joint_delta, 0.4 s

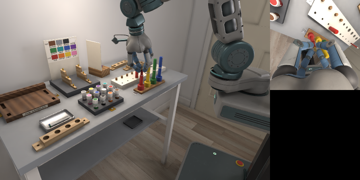R joints -50 24 17 101 33 69 111, 497 188 123, -7 -25 -97, -42 -87 26, 18, tips 0 -19 157, 18 0 158, 0 19 157, -19 0 157. Torso joints 499. Base. Camera 173 850 408, 41 -77 -48, -87 -49 4

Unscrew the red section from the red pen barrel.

R440584522487491482824499t500501500i499500500r500500500 B500500500
